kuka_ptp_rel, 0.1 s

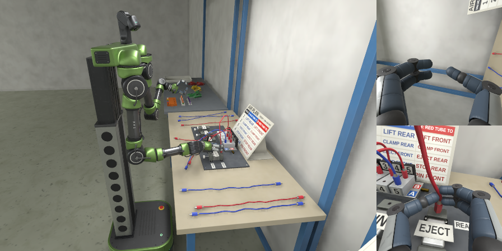R joints -13 -11 102 61 -37 22, 593 -60 100, 98 9 -18, 13 -97 21, 0, tips 0 -8 128, 12 8 130, -12 10 130. L joints 74 13 115 63 -100 -57, 428 582 362, 96 -17 21, 22 3 -97, 24, tips 0 21 129, 12 -20 130, -12 -20 130. Torso joints 660. Base. Camera 229 -1274 804, 10 91 -40, 99 -11 0

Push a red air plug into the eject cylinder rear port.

R: PTP_REL {A1 0.01, A2 0.14, A3 -0.67, A4 0.61, A5 0.24, A6 -0.76}
R: GRIP(0.3)
L: GRIP(23.7)
